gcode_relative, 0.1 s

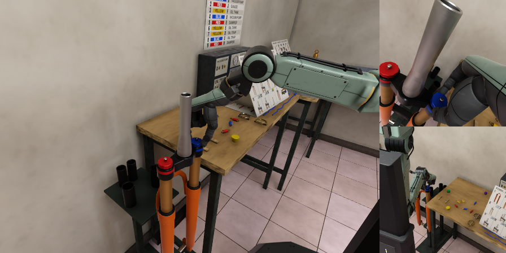R 485 74 305, 3 14 -99, 98 -19 0, 17, tips 19 31 148, 20 81 150, 8 53 77, -14 50 69. Base. Camera 300 551 622, 35 -80 -48, -91 -42 3

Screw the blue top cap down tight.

G91 G1 X-0.5 Y-0.2 Z-0.2 A0.2 B0.2 C-4.9 S1.9
M100 (thumb) 0.4 2.7 -1.1
M100 (index) 0.6 -2.9 -1.0
M100 (ring) 0.0 0.6 -1.0
